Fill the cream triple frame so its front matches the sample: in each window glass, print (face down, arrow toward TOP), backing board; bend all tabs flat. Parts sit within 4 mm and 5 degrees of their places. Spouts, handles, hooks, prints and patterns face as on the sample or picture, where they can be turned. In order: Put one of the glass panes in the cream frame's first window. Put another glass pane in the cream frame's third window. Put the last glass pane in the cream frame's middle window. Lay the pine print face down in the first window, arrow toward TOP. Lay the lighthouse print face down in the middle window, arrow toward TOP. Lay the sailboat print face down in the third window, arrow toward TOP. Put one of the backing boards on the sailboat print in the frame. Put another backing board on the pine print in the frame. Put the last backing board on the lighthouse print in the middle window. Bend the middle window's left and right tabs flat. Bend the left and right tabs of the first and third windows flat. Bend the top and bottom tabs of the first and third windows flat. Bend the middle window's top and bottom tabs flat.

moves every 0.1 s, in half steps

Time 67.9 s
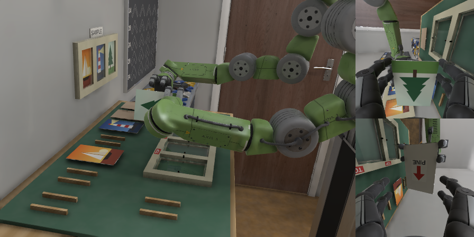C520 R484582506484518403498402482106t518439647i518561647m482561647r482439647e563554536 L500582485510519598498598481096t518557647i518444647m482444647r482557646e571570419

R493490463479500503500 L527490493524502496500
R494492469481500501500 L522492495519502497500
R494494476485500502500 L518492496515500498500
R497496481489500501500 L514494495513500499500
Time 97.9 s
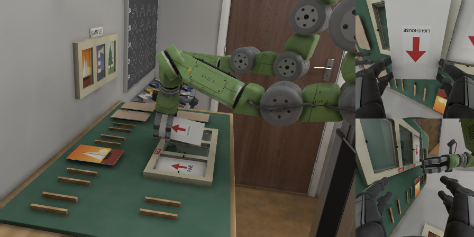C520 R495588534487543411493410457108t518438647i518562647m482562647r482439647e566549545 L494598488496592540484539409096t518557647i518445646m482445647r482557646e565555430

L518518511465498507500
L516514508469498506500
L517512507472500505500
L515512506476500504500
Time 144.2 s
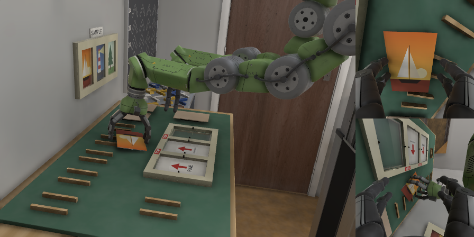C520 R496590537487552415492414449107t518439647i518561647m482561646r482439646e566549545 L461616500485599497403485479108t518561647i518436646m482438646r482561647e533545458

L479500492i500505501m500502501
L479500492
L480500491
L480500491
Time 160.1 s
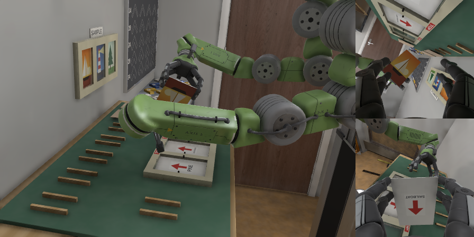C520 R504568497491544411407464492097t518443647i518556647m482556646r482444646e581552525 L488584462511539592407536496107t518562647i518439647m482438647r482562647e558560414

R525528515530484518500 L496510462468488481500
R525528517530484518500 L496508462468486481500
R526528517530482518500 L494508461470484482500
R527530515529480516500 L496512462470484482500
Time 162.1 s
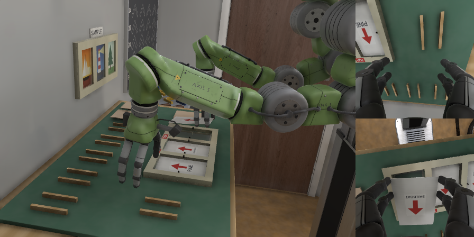C520 R529601515509599488473491404097t518443647i518556647m482556646r482444646e597560516 L480599420495599514473512404107t518562647i518439647m482438647r482562647e559553415

R514518508513484497500 L498508477483482502500
R511518507511488497500 L499506479485486500500
R509518504507492496500 L500504485487488501500
R507516504505494495500 L499502489491492502500
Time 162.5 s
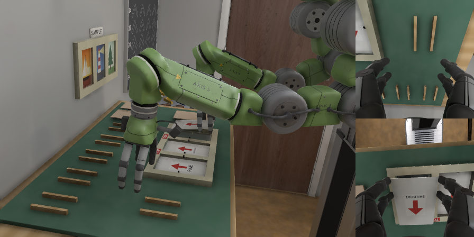C520 R531605517513599496481498402097t518443647i518556647m482556646r482444646e598562516 L479600415493600503483502401107t518562647i518439647m482438647r482562647e559554416

R505514503503496495500 L500502494494494500500
R504510501501498496500 L501500496
L502500499
R502500501
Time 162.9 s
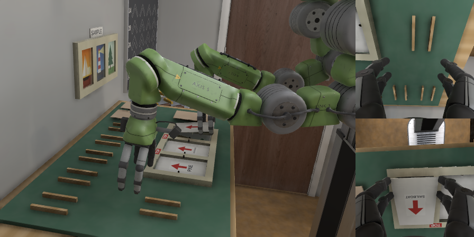C520 R532607517515599497483500402097t518443647i518556647m482556646r482444646e598562516 L479601414494600501485500401107t518562647i518439647m482438647r482562647e559555416

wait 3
L502498501
hold
hold
R500502500497500497500
R496506499495502497500
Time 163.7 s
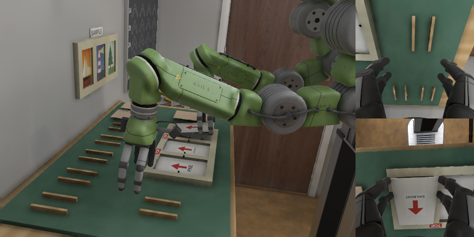C520 R531608517516599496482499402097t518443647i518556647m482556646r482444646e597562516 L479601414493600501485500401107t518562647i518439647m482438647r482562647e559555416

R496508501494502498500
R498510501e498500501
R498512499496500501500e498500501
R498512499e496502501
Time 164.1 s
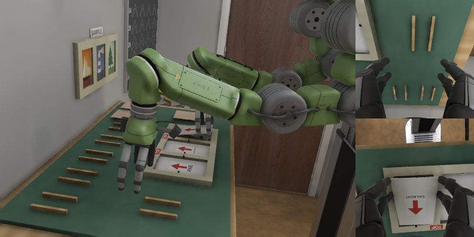C520 R530610517517598492482495402097t518443647i518556647m482556646r482444646e596562516 L479601414494600501485500401107t518562647i518439647m482438647r482562647e559554416

R498512501
R498508499
R498504499
R500500500
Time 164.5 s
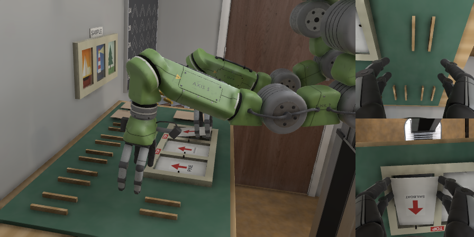C520 R529612517517598492482495402097t518443647i518556647m482556646r482444646e595563516 L479601414494600501485500401107t518562647i518439647m482438647r482562647e559554416

R501500502
R503500505
hold
hold
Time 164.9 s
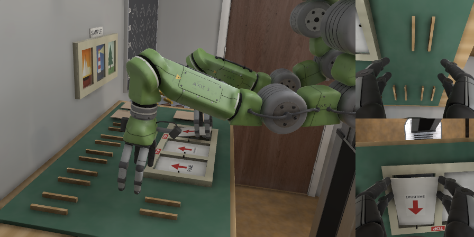C520 R529612517517598492482496402097t518443647i518556647m482556646r482444646e595563516 L479601414494600501485500401107t518562647i518439647m482438647r482562647e559554416

R502502501504500499500
R502502501506500500500
R502502501506500500500
Rt500502500i500496500m500493501r500507501e500494500
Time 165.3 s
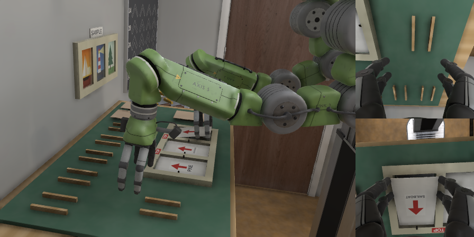C520 R529612517517598497482500402097t518443647i518556647m482556646r482444646e595563516 L479601414494600501485500401107t518562647i518439647m482438647r482562647e559554416

R502500501t500501500i500499500m500498500r500502500 Le500506500
Rt500499500i500501500m500501500r500499500
Rt500498500i500501500m500501500r500499500
Rt500498500i500502500m500502500r500498500
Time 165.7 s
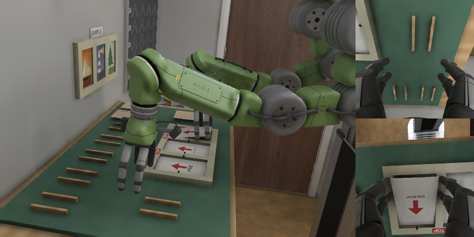C520 R529612517517598497482500402100t518442647i518558647m482558646r482443646e595563516 L479601414493600501485500401107t518562647i518439647m482438647r482562647e559555416

Rt500497500i500502500m500502500r500497500
Ri500503500m500503500r500496500
Ri500501500m500502500
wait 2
Ri500501500m500501500r500499500
R502494501
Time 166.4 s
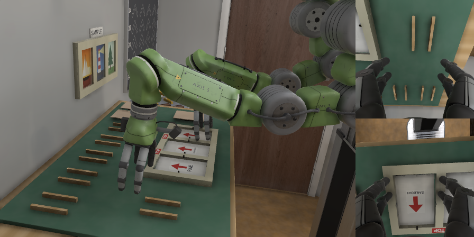C520 R529612517517598496482500402104t518439647i518560647m482561646r482439646e595563516 L479601414493600501485500401107t518562647i518439647m482438647r482562647e559555416

R502488501
R502480501
R504474501
R502478499
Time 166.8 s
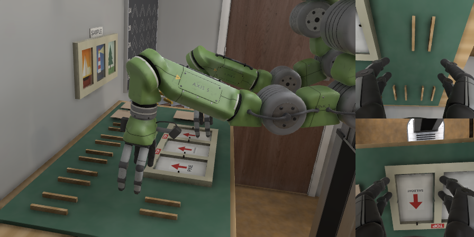C520 R529609518517598496482500402105t518439647i518560647m482561646r482439646e595560516 L479601414494600501485500401107t518562647i518439647m482438647r482562647e559555416

R502484499
R502492501
hold
hold
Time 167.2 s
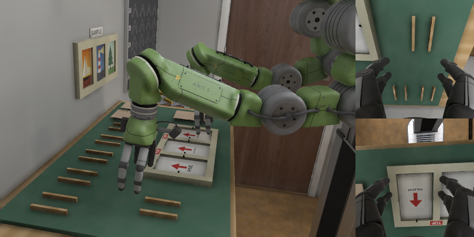C520 R529607517517598496482500402105t518439647i518560647m482561646r482439646e595558516 L479601414494600501485500401107t518562647i518439647m482438647r482562647e559555416

hold
hold
R501498504
R497498512
R495500519499498502500
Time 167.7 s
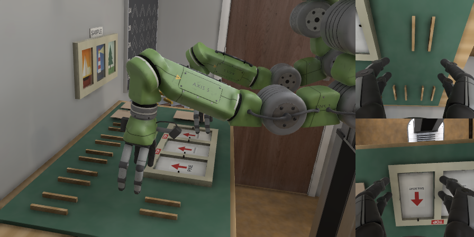C520 R529607519517598496482499402105t518439647i518560647m482561646r482439646e594558516 L479601414493600501485500401107t518562647i518439647m482438647r482562647e559555416

R490500529501498502500
R488498538501500502500
R483498549501500504500
R478498558500498506500
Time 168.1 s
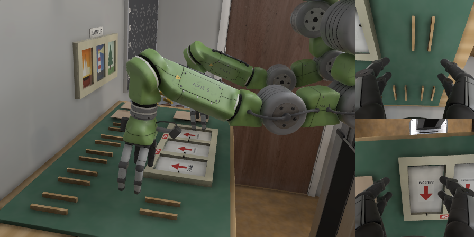C520 R525607528515599497483499402105t518439647i518560647m482561646r482439646e592559518 L479601414493600501485500401107t518562647i518439647m482438647r482562647e559555416

R475498570502498507500
R473498578502500507500e468502520
R469498585502500507500e464492526
R466496590502498507500e463490530
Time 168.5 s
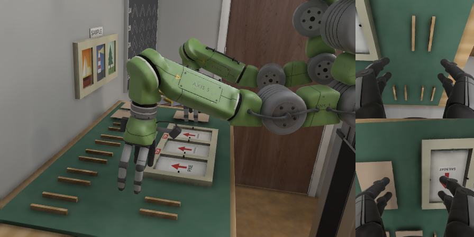C520 R519607545511599497483499401105t518439647i518560647m482561646r482439646e585560522 L479601414493600501485500401107t518562647i518439647m482438647r482562647e559555416

R466496588504498509500e463494532
R470498583e465502532 Le498500499
R475498572502500507500
R477498562502498507500
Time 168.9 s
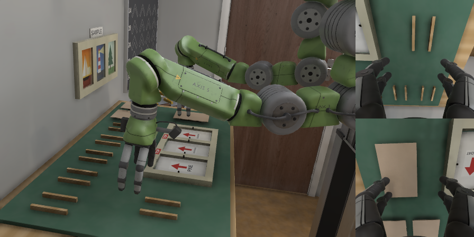C520 R512606562506600498484499401105t518439647i518560647m482561646r482439646e577559529 L479601414493600501485500401107t518562647i518439647m482438647r482562647e559555416

R480502551502498507500
R485506542503500505500
R489510532
R492510523501500502500
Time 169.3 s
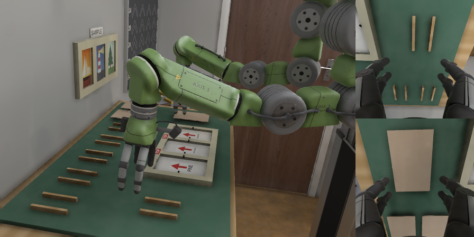C520 R509608571504600499485500401105t518439647i518560647m482561646r482439646e573560534 L479601414493600501485500401107t518562647i518439647m482438647r482562647e559555416

R497510512
R500506506501500502500
hold
hold
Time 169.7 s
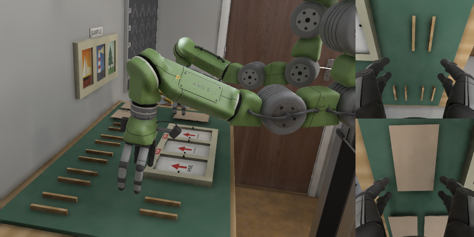C520 R508609572503600500485500401105t518439647i518560647m482561646r482439646e573561535 L479601414494600501485500401107t518562647i518439647m482438647r482562647e559555416

hold
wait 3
R501504498
R501510498
R501516498
